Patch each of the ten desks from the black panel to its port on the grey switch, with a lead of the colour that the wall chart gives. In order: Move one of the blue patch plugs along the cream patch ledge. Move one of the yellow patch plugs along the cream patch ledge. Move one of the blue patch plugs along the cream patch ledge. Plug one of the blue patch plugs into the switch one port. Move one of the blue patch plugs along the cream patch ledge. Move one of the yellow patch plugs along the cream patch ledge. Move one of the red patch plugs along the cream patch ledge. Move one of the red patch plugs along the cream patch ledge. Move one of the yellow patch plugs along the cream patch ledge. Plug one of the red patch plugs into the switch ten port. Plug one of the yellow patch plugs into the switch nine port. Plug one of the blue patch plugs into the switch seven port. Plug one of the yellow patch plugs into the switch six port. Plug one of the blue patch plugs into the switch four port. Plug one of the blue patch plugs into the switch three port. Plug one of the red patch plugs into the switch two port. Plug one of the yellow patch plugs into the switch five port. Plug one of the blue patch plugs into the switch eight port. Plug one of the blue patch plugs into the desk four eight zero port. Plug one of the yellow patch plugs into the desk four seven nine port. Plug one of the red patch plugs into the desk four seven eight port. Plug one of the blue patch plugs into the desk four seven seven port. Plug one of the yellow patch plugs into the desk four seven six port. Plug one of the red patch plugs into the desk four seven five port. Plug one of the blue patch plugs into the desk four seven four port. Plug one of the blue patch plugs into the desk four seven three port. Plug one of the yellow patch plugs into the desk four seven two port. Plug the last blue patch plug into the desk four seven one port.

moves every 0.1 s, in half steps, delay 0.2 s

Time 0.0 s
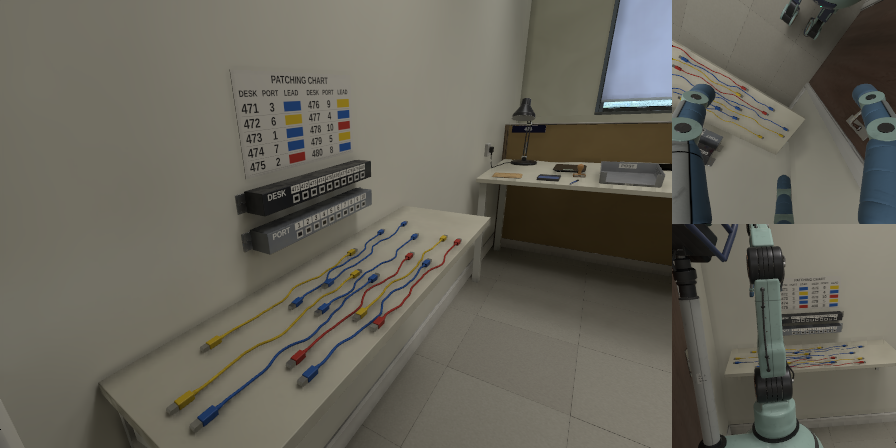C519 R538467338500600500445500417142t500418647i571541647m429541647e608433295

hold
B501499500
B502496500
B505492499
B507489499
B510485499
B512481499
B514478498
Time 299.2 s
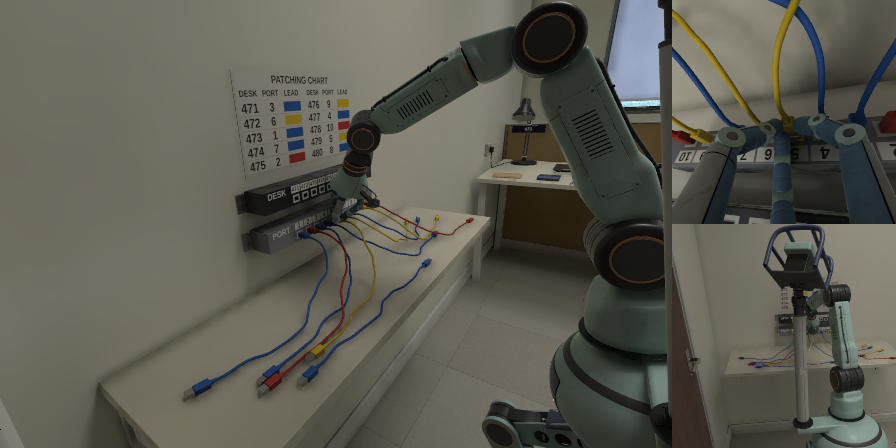C519 R499568466474588540404481480008t500491646i515510644m492502646e588479407

R496502502496500511500
R497502503493500514500
R495502504491500519500t500501501
R494502507490502522500t500502501
R494502507491502519500m503503500
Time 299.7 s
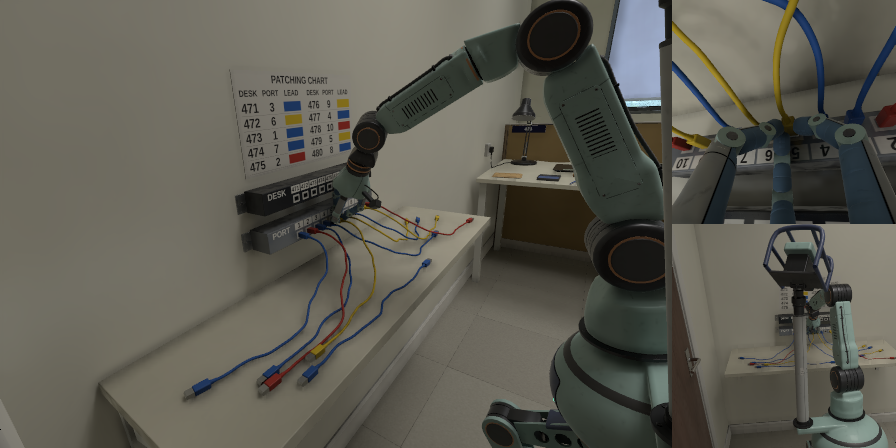C519 R499568466465587536406470482008t500490647i515510644m491501646e591478407

R496504506494500511500t500507498i484491491m503504500
Rt500511495i483493491m503505500
R498502501502500499500t500513492
R499502498503500497500
R499502498
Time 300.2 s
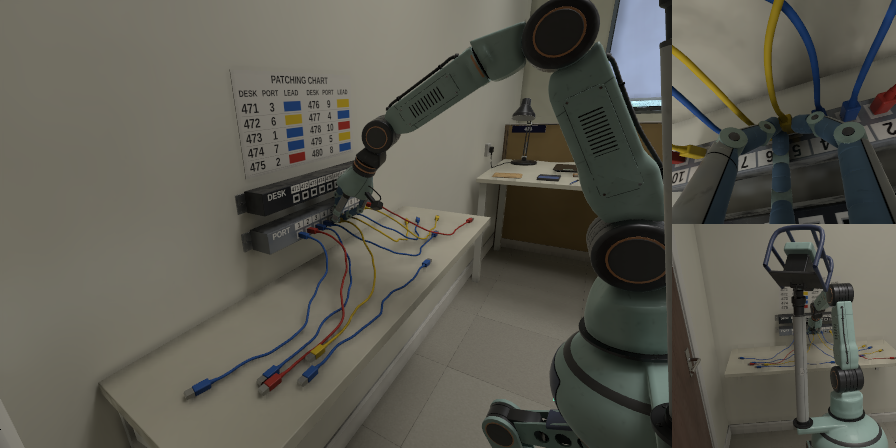C519 R498568466458585533409461484008t500490648i516508644m492501646e592477407

Rt500503499
Rt500504498
Rt500506497
Rt500508496
Rt500510495
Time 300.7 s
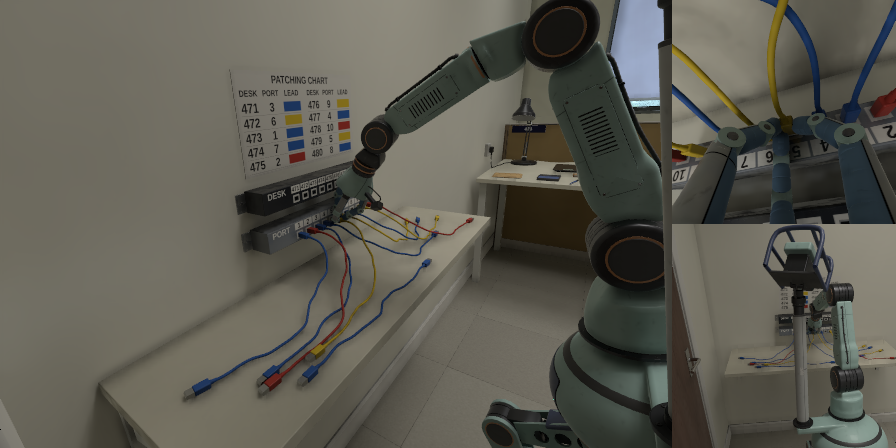C519 R499568466459585534409463483009t500490648i515509644m491501646e592477407

Rt500512494i501501499m503504501
Rt500513493i509505500m505506501
Rt500514492i508504498m507508501
Ri509503498m507508500
Rt500503498i508502499m503502499
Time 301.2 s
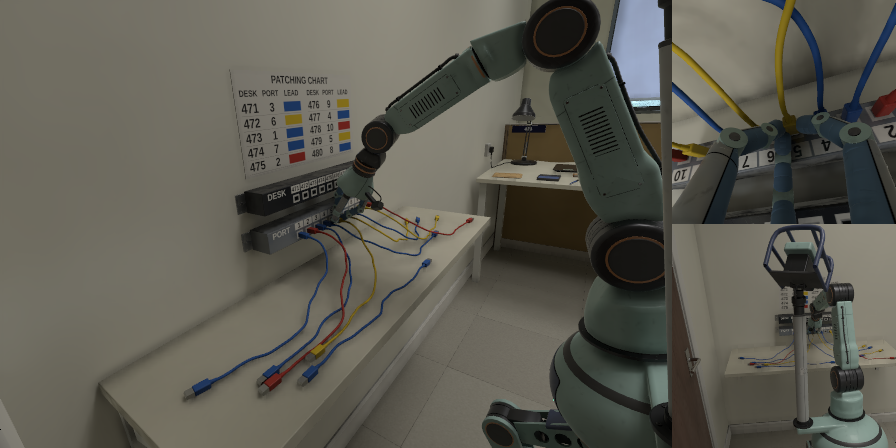C519 R499568466459585534409463483009t500494646i519513644m492504647e593477407

Rt500497501i505499502m502500498
Rt500496502i499496503m502498497
Rt500497502i492495502m503498497
Ri491498502m505498497
R498502501i489501501m507498497
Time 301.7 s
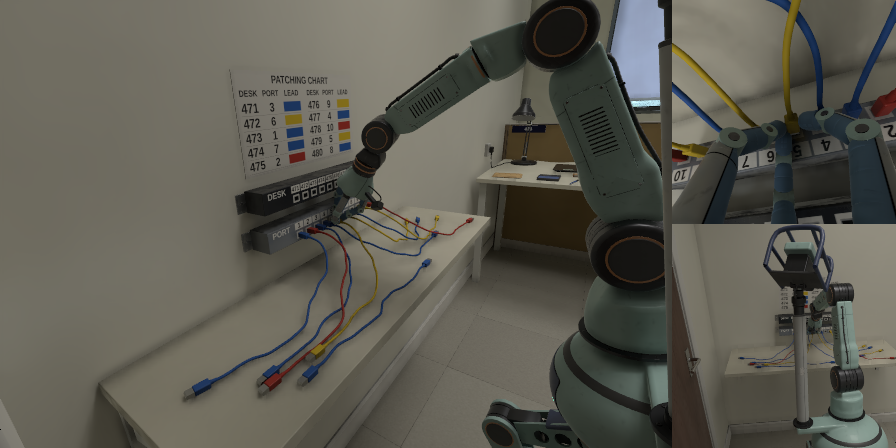C519 R499568466459585533409463483012t500493646i523510643m491504647e593477407

Ri488503500m509500497
Ri488505499m510501497
Ri489506496m511502497
Ri493507496m512504497
Ri503503497m512505497
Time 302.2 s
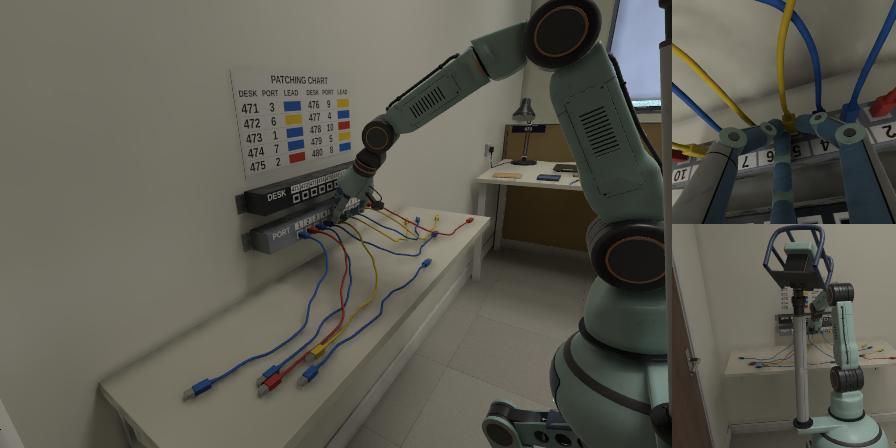C519 R499568466459585533409463483009t500492647i514516645m493502646e593477407

Ri512497499m511506497
Ri508494502m498502500
Ri503495502m496502500
R504500494498502501500i501495502m495503499
R514498492495504502500i502494502
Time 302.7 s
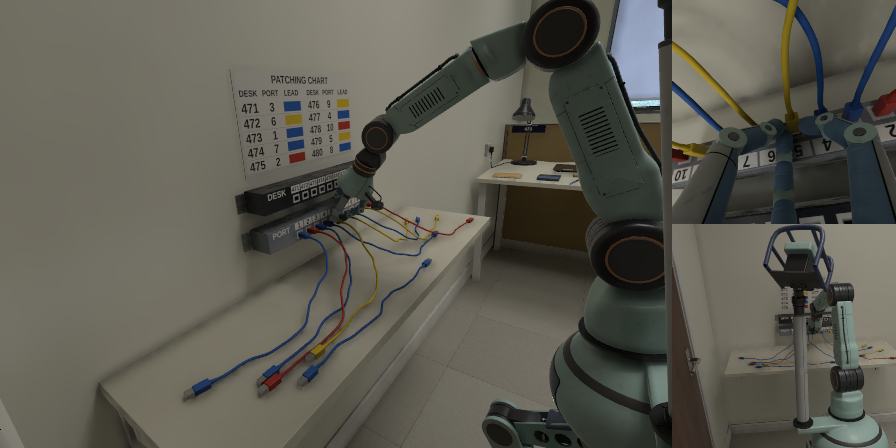C519 R499568466459585534409463483010t500491647i519514643m493503647e593477407

R520500486490508507500i504493501m500502499
R523506483484514509500m502500500
R520510486479516512500i500500499m503499501
R514512492477514513500i498504501m502498501
R506514495477512513500
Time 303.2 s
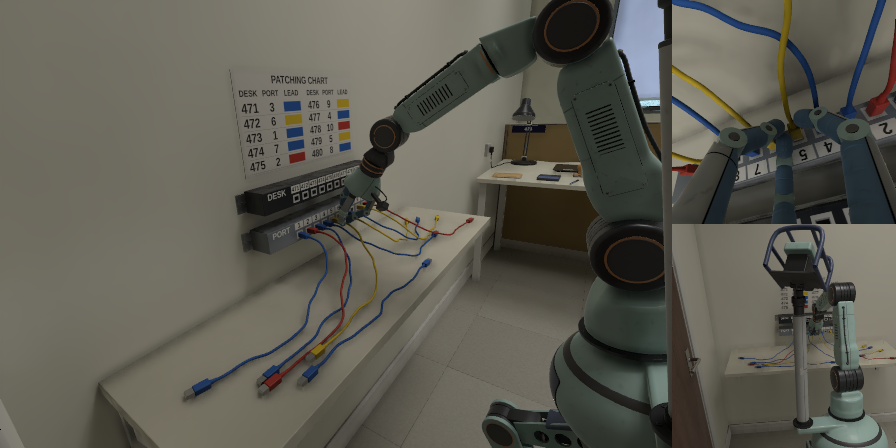C519 R503568463457586529410457495012t500492647i522507645m491506646e596475405

R501516497477512513500m501499500
R498516496485512511500i499501501
R495516494495512509500
R494512492501510508500
R495508494502506505500
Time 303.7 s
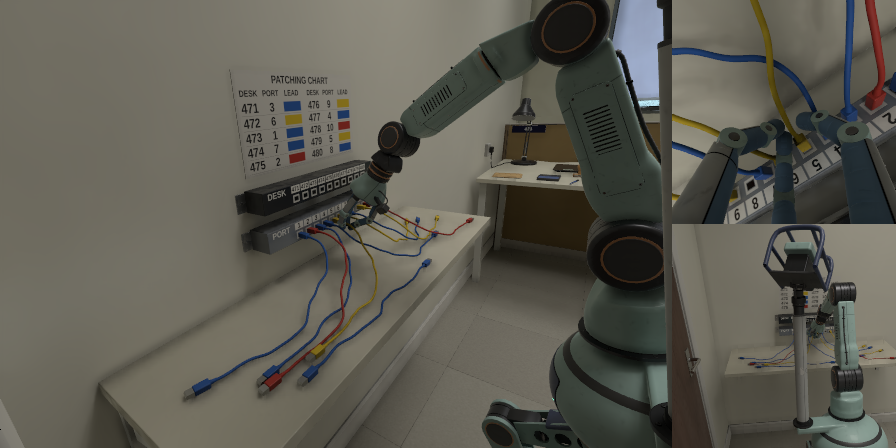C519 R504572461450585520416447514011t500492647i520511646m492505647e597475406

hold
R497504499
hold
hold
hold
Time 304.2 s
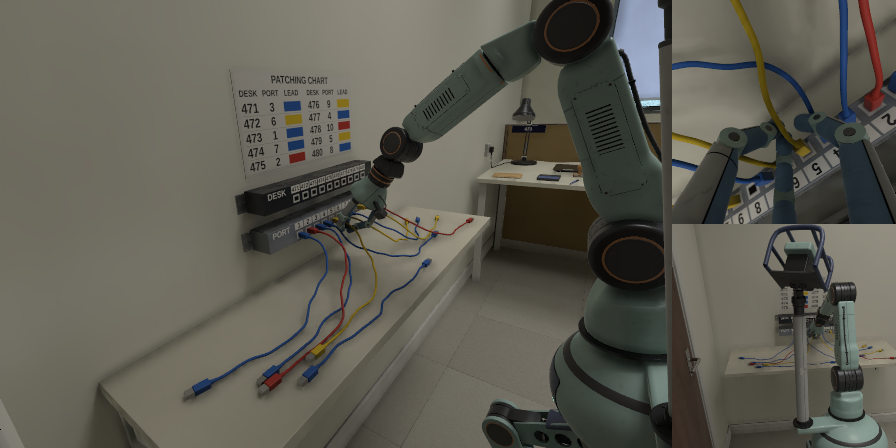C519 R503573460448583522419444517009t500492647i518510646m492505647e597475405

Ri493496501
Ri487493496
Ri486492495
Ri486492493
Ri490494495
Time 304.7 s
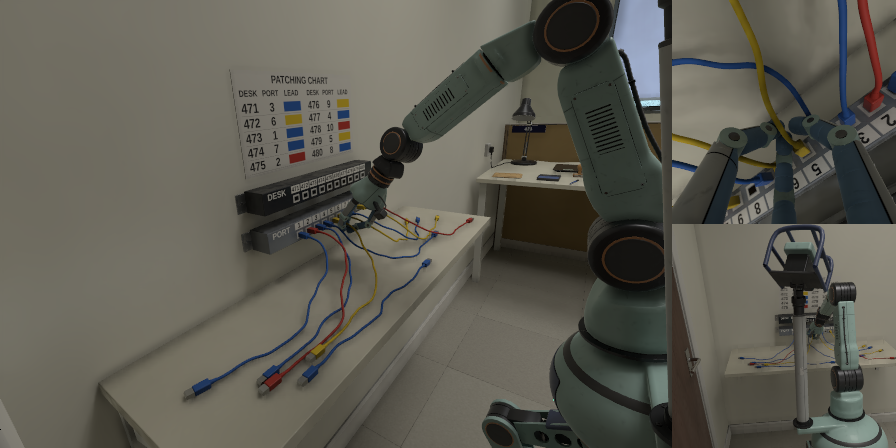C519 R503574460448583522419444517003t500492647i510506645m492505647e597475405

hold
hold
hold
hold
hold
hold
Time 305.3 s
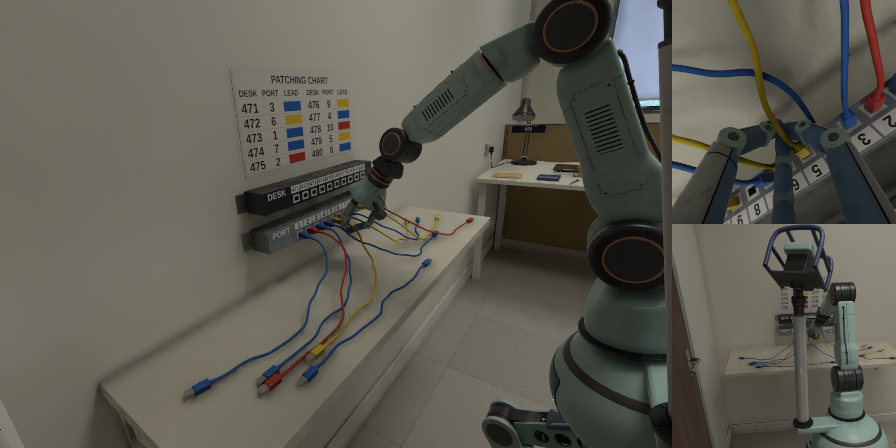C519 R503574460448583522418445516000t500491647i504502643m491504647e597475406

hold
hold
hold
hold
hold
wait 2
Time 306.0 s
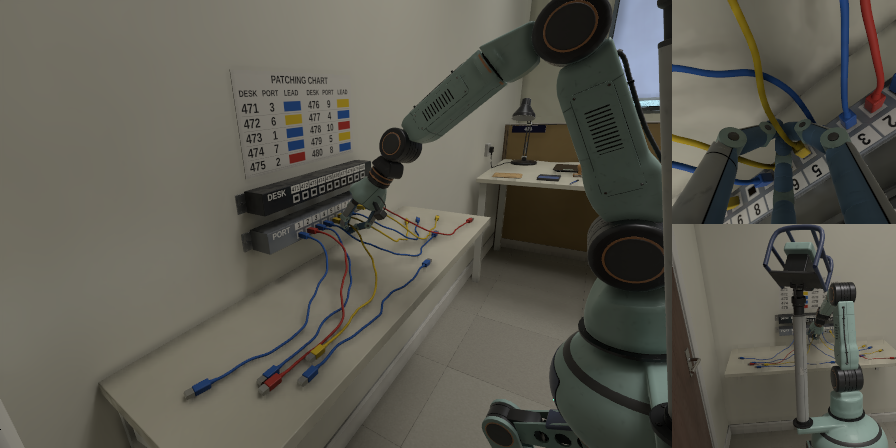C519 R503574460448583522418445517000t500491647i504502643m491504647e597475405

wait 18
R496494500503502501500
R494490501
R494490501501502502500i494497496
R495492502500502500500m503501499
R495494502m504502499
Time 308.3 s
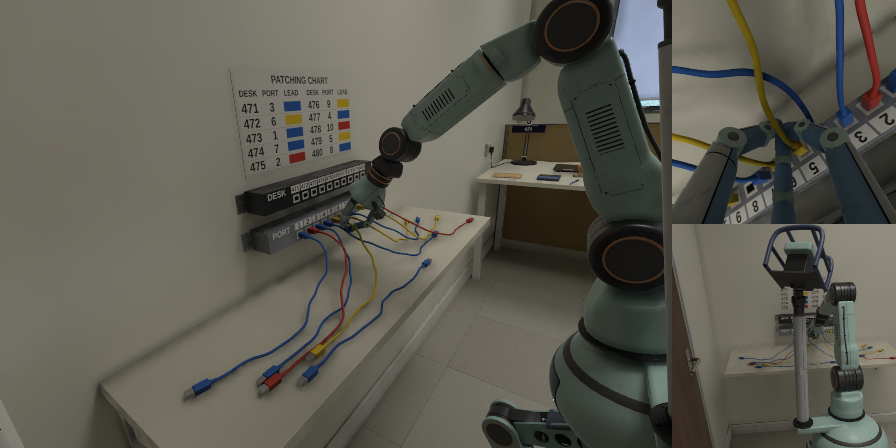C519 R502573460448582524419444517000t500490647i504502643m491504647e597475405

Rm505504498
R496498502m506505498
Rm507507499
Rm507509499
R496498502m507510500
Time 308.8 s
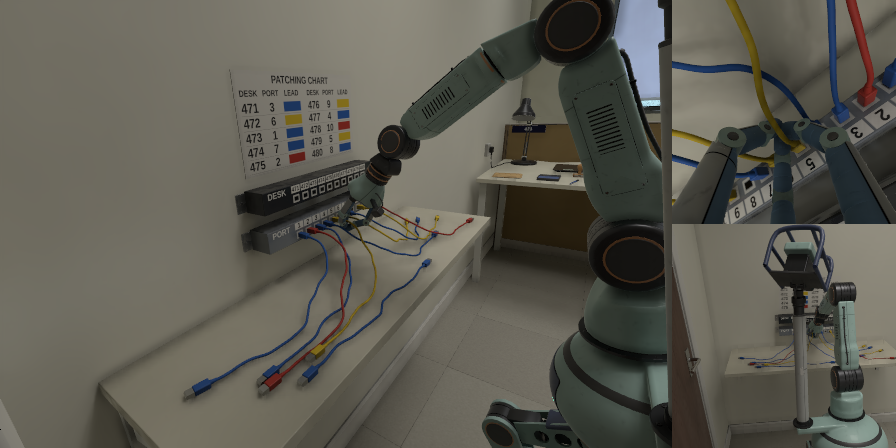C519 R502572460449582524419444517000t500490648i504501643m493502646e597475405

Rm506511500
Rm505512500
Rm504513500
R495500502m503513500
R493500503m502514501
R492498506m502514501
R490498507m501515502
R488500508m500516502
Rm498517503
